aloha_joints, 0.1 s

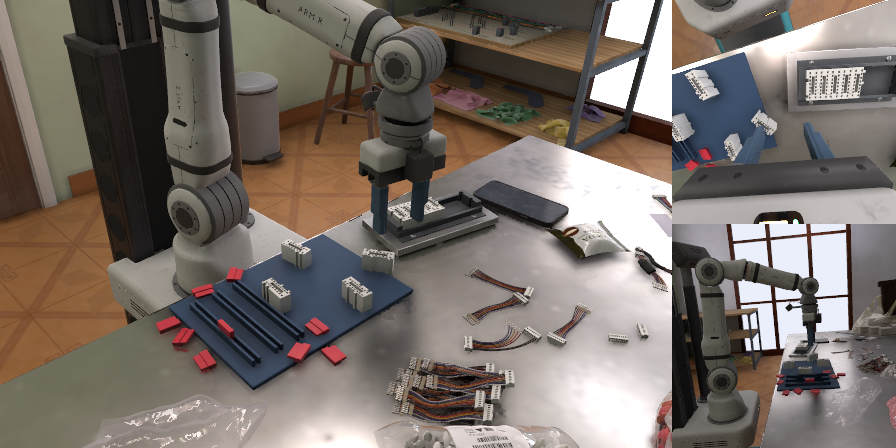R joints -10 -4 112 0 72 25, 428 68 827, 0 0 -100, 25 97 0, 55. Torso joints 158. Camera 871 -530 1271, -58 62 -52, 72 69 1
[-0.182, -0.068, 1.957, 0.001, 1.250, 0.433, 0.50, 0.158]

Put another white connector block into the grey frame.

[-0.100, -0.066, 1.958, 0.000, 1.246, 0.735, 0.50, 0.158]
